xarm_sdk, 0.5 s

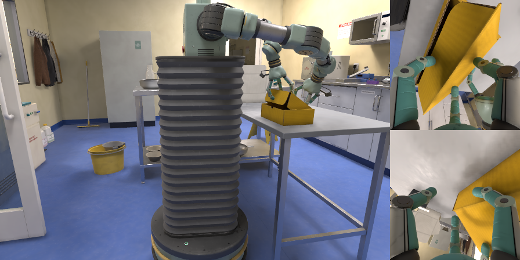R 584 72 892, -6 57 -82, -99 -14 -3, 79, tips 0 -48 147, 41 23 146, -41 24 147. L 444 40 941, 31 3 -95, 38 91 16, 82, tips 0 48 147, 44 -25 147, -41 -24 147. Base. Camera -108 -1169 1071, 7 97 -25, 100 -8 -1
right.set_servo_cartesian([584.0, 72.3, 892.5, -178.2, 35.0, -80.9])
right.set_gripper_position(472)
right.move_thumb(0.0, -48.1, 146.7)
right.move_index(41.0, 22.6, 146.2)
right.move_middle(-41.1, 23.9, 147.1)
left.set_servo_cartesian([444.2, 39.6, 941.2, 170.6, 15.8, 154.9])
left.set_gripper_position(488)
left.move_thumb(0.0, 47.9, 146.7)
left.move_index(43.9, -24.8, 146.7)
left.move_middle(-41.4, -24.1, 146.6)
base.move(0.0, 0.0, 0.0)

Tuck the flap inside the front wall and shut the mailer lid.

right.set_servo_cartesian([584.0, 71.9, 892.0, -178.3, 35.0, -81.1])
right.set_gripper_position(481)
right.move_thumb(0.0, -48.0, 146.7)
right.move_index(41.9, 25.5, 146.2)
right.move_middle(-41.5, 23.9, 147.1)
left.set_servo_cartesian([450.8, 40.7, 933.6, 170.6, 15.7, 154.4])
left.set_gripper_position(394)
left.move_thumb(0.0, 48.1, 146.3)
left.move_index(37.8, -21.8, 146.7)
left.move_middle(-41.8, -24.3, 146.7)
